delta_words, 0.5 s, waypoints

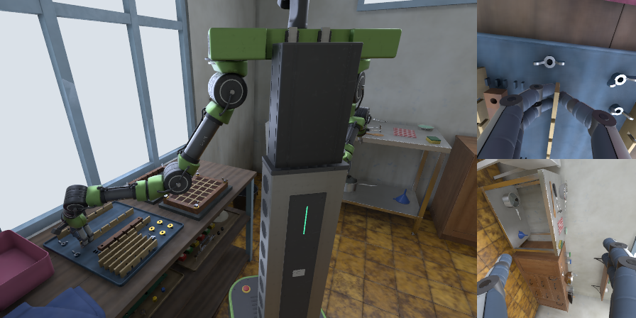R 726 414 1351, 60 28 75, 17 -96 21, 126, tips 0 -75 146, 12 74 147, -12 74 147. L -620 685 754, 4 100 3, -91 2 41, 1, tips 0 9 144, 12 -9 146, -12 -10 146. Base. Camera 721, 0 40 92, 100 1 0

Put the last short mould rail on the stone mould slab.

R right 0 tipaway 0i500500500m500500500 L down 7 near 1 tipright 1 close 1t500501500i500499500m500499500 B500500500
